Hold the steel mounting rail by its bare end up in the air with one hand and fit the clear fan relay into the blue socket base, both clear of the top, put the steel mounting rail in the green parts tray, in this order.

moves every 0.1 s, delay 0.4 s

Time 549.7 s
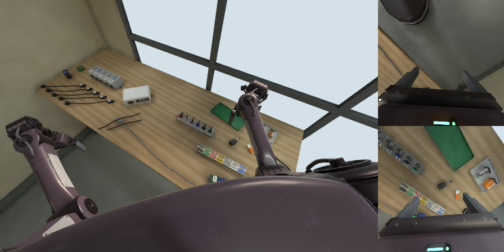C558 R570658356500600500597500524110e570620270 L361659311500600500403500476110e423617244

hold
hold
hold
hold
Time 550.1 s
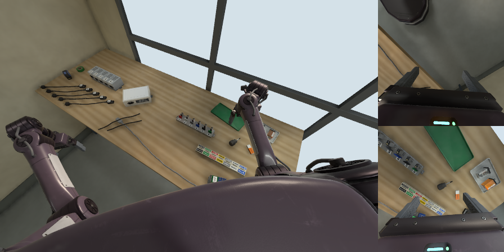C558 R570658356500600500597500524110e569620272 L361658311500600500403500476110e422617246

hold
hold
hold
R500502499 L500502499
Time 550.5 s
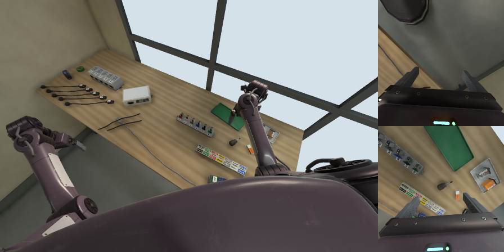C558 R570658356500600500597500524110e569620272 L361659312500600500403500476110e422617245

R500508499e499508503 L500508499e498507502
R500516499e499517503 L501515499e498516502
R500522499e498521502 L501522499e499520502
R501524500e496520502 L500524499e499519502
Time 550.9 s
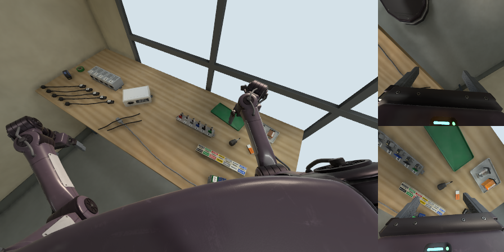C558 R570658356500600500597500524110e569620272 L361659312500600500403500476110e422617246

R501523499e497520502 L500522499e499519501
R500520499e498520502 L501520499e499519501
R500518498e499519502 L501518499e499519502
R501518499e500519502 L501517499e499518502
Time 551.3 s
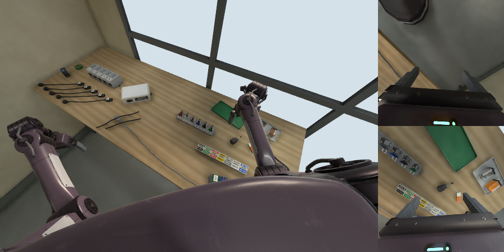C558 R570659356500600500597500524110e568619272 L361660312500600500403500476110e422616245

R501518499e500519503 L500517499e498518502
R500513499e502518503 L500513499e498518502
R500505499e502511503 L500506500e498511502
hold
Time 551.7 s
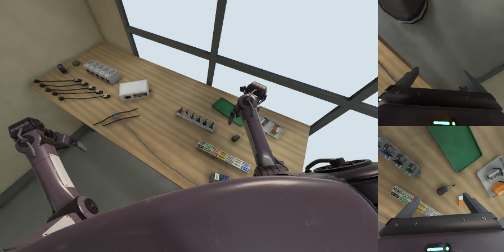C558 R570660356500600500597500524110e568619271 L361660312500600500403500476110e422616245

hold
hold
L501500498
hold
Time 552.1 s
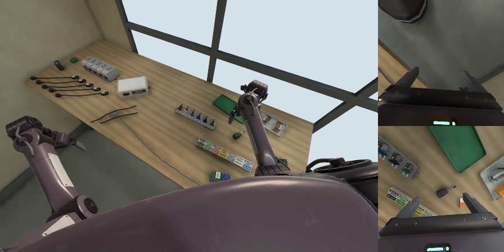C558 R570658356500600500597500524110e569619272 L361658312500600500403500476110e422617245

R500499500500499500500
R500497502501497498500
R500495506503494496500
R499492510504490493500
R497488514505486491500
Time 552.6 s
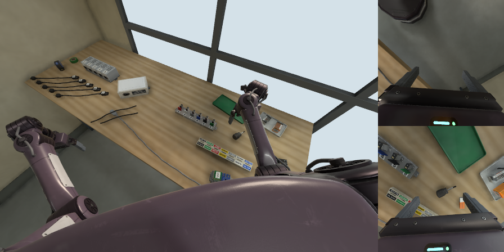C558 R570658356500600500597500524110e569620272 L361659312500600500403500476110e422617246

R494486517506483489500
R492484520508479487500
R487482522509476486500
R482480522509473484500
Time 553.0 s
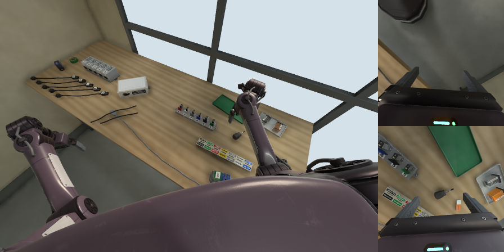C558 R569656359506600504594493533110e570619273 L361659312500600500403500476110e422617246

R476480521509469483500
R469482519509466482500
R462485516508464481500
R455490509507462481500
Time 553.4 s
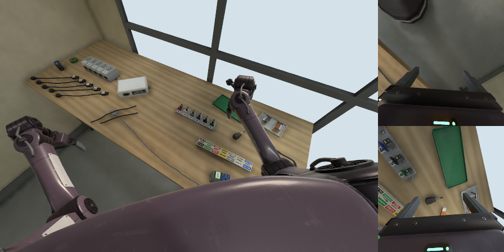C558 R565649368522596519576471559110e575617275 L361659312500600500403500476110e422617245

R449497500506459481500
R445506489505457481500
R444516477503455481500e519487504
R447526464499454482500e520486504
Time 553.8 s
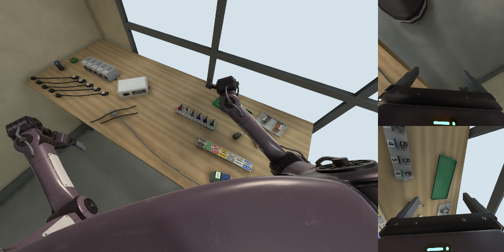C558 R554642377531585542534449579110e582613279 L361659312500600500403500476110e422617246

R452536449496454483500e519486502
R459542435493454484500e518485501
R464536428492451485500e518481505
R467517432494450487500e515477511
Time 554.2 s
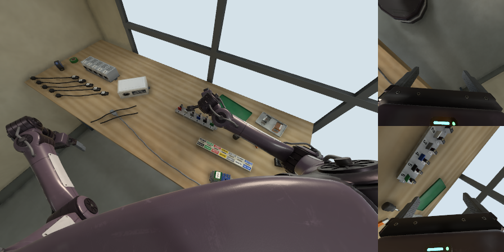C558 R528644373517572568457444571110e590607282 L361659312500600500403500476110e422617245

R471501440495452489500e510476517
R480495446496456489500e506476520
R493495449497459487500e504475520
R505497451497462486500e503475518
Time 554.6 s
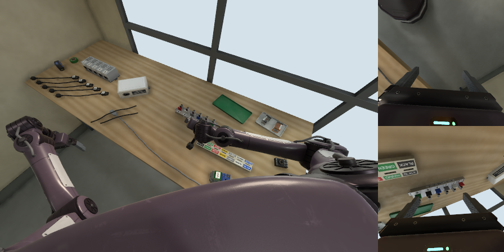C558 R509660347488577563409466523110e599598284 L361659312500600500403500476110e422617246

R517499454496466486500e503475515
R526501457495469485500e503476513 L501499499
R532500461494472485500e502478511
R537499466494476485500e503479509
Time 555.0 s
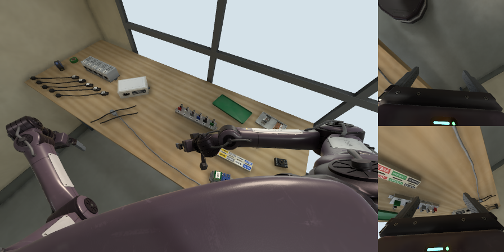C558 R500660325467583545408482467110e603587292 L361659312500600500403500476110e422617246

R539498471495479486500e503480506
R538497475495481487500e502482505
R536496479495484487500e502486506
R533495483496487489500e500487504
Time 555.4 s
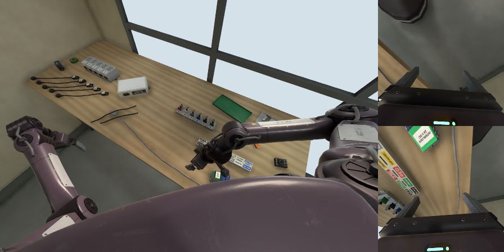C558 R510660303471594520437497422110e605576297 L361659312500600500403500476110e422617246

R528495486496490491500e500490502
R523495490497492492500e500493503
R517496492498494494500e499495503
R511497495499497496500e499496503
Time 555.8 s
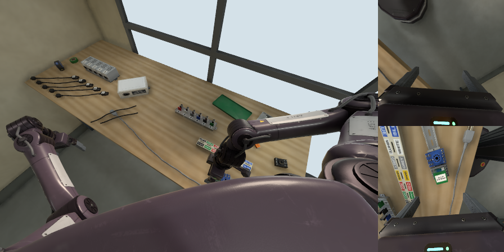C558 R527659292487599506462501407110e607568299 L361659312500600500403500476110e422617246

R505498498499498498500
R502500499
R501500499500500500500
hold
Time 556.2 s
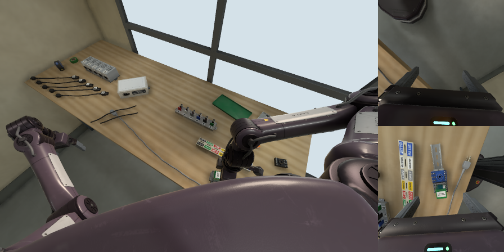C558 R538657287498600501475500403110e608564299 L361658312500600500403500476110e422617246

hold
hold
hold
R500500498
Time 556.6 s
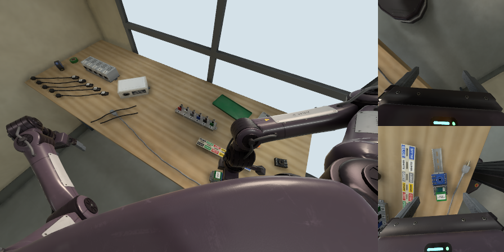C558 R539657286500600500476500403110e608564299 L361659312500600500403500476110e422617246

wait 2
R500499499
hold
R500500499500500500470
R502504499
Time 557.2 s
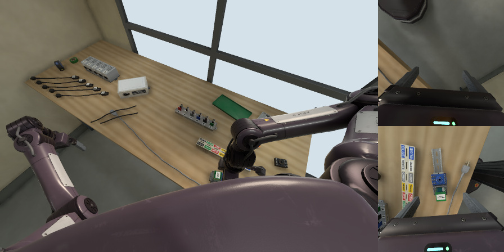C558 R539657286500600500476500403110e608564299 L361659312500600500403500476110e422617246

R504510499
R505519500
R506528500
R506536500
R505541500
R503539500
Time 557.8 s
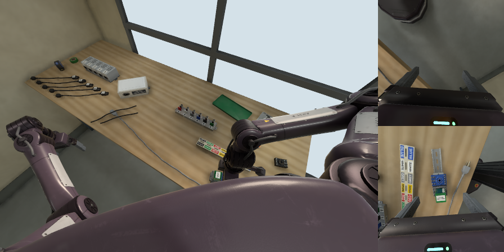C558 R540659286500600500476500403104e609565298 L361659312500600500403500476110e422617246

R501534499
R500525499
R500517499e494506504
R500510499
